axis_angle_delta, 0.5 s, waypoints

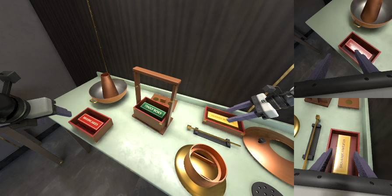R 476 -519 82, 33 47 -82, 82 -57 0, 72. L 452 344 197, 55 17 -82, 30 -96 0, 80. Base. Head -6 40. Camera 154 -8 522, 76 -8 -64, -10 -100 0

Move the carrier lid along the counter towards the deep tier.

right position: 10.5 15.1 1.5; rotation: -0.52 -0.08 0.85 1.5; gripper: 5.0
left position: 0.0 0.0 0.0
base: 0.0 0.0 0.0
